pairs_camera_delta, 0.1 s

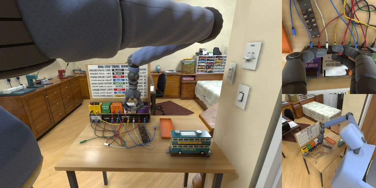R -63 118 963, -5 89 44, -100 -8 3, 13, tips 0 -18 157, 15 17 159, -15 18 159. Base. Camera 556, -2 -95 -31

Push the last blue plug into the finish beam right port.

position x=+63 y=+4 z=-11 rotation rx=+4.6 ry=+2.6 rz=-1.3 grip=-1 thumb thumb_x=+0 thumb_y=+1 thumb_z=+0 index index_x=+0 index_y=-2 index_z=-1 middle middle_x=+0 middle_y=-2 middle_z=+0 | base forward=+0 left=+0 turn_left=+0.0
